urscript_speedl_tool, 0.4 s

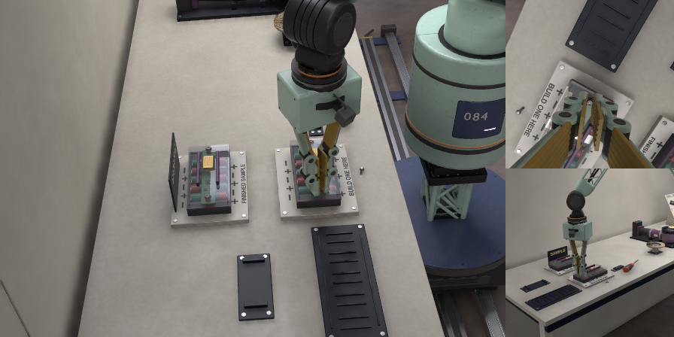R 69 862 894, 0 100 1, -92 0 -39, 7. Camera 933, -4 68 73, 100 6 0

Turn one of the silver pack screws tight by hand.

speedl(in_tool([0.001, 0.000, -0.001, 0.00, 0.00, 1.55]), a=5)
rq_move(255)
